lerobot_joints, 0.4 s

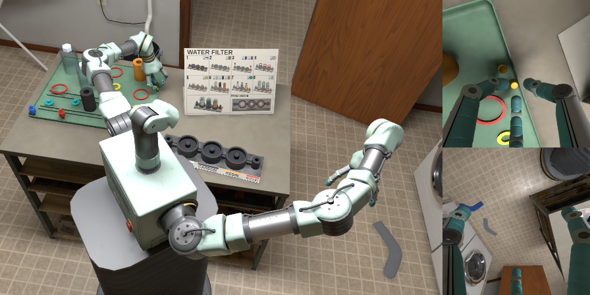R joints 117 31 -107 59 -111 122 74, 599 -283 320, 0 0 -100, 0 100 0, 142, tips 0 -82 147, 71 41 147, -71 41 147. L joints 7 87 -19 70 -102 82 -72, 367 679 49, 19 -10 -98, 88 -43 21, 26, tips 0 21 147, 18 -11 146, -18 -10 147. Torso joints 381. Base. Camera -208 -600 1321, 39 49 -78, 85 -52 9
{"right_j1.pos": 116.7, "right_j2.pos": 31.1, "right_j3.pos": -107.3, "right_j4.pos": 59.2, "right_j5.pos": -111.5, "right_j6.pos": 122.5, "right_j7.pos": 74.1, "right_grip.pos": 100, "right_thumb_x.pos": 0.0, "right_thumb_y.pos": -81.8, "right_thumb_z.pos": 146.7, "right_index_x.pos": 70.7, "right_index_y.pos": 40.8, "right_index_z.pos": 146.7, "right_middle_x.pos": -70.7, "right_middle_y.pos": 40.8, "right_middle_z.pos": 146.7, "left_j1.pos": 7.0, "left_j2.pos": 87.3, "left_j3.pos": -19.3, "left_j4.pos": 70.1, "left_j5.pos": -102.3, "left_j6.pos": 81.7, "left_j7.pos": -71.8, "left_grip.pos": 18, "left_thumb_x.pos": 0.0, "left_thumb_y.pos": 21.3, "left_thumb_z.pos": 146.9, "left_index_x.pos": 18.4, "left_index_y.pos": -10.6, "left_index_z.pos": 146.4, "left_middle_x.pos": -17.9, "left_middle_y.pos": -10.3, "left_middle_z.pos": 146.8, "t1.pos": 380.6, "forward.pos": 0.0, "left.pos": 0.0, "turn_left.pos": 0.0}

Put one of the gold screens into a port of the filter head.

{"right_j1.pos": 116.7, "right_j2.pos": 31.1, "right_j3.pos": -107.3, "right_j4.pos": 59.2, "right_j5.pos": -111.5, "right_j6.pos": 122.5, "right_j7.pos": 74.1, "right_grip.pos": 100, "right_thumb_x.pos": 0.0, "right_thumb_y.pos": -81.8, "right_thumb_z.pos": 146.7, "right_index_x.pos": 70.7, "right_index_y.pos": 40.8, "right_index_z.pos": 146.8, "right_middle_x.pos": -70.7, "right_middle_y.pos": 40.8, "right_middle_z.pos": 146.8, "left_j1.pos": 2.2, "left_j2.pos": 88.5, "left_j3.pos": -20.0, "left_j4.pos": 70.6, "left_j5.pos": -95.0, "left_j6.pos": 74.0, "left_j7.pos": -70.5, "left_grip.pos": 19, "left_thumb_x.pos": 0.0, "left_thumb_y.pos": 22.0, "left_thumb_z.pos": 146.9, "left_index_x.pos": 18.9, "left_index_y.pos": -10.9, "left_index_z.pos": 146.5, "left_middle_x.pos": -17.4, "left_middle_y.pos": -10.5, "left_middle_z.pos": 147.0, "t1.pos": 380.6, "forward.pos": 0.0, "left.pos": 0.0, "turn_left.pos": 0.0}
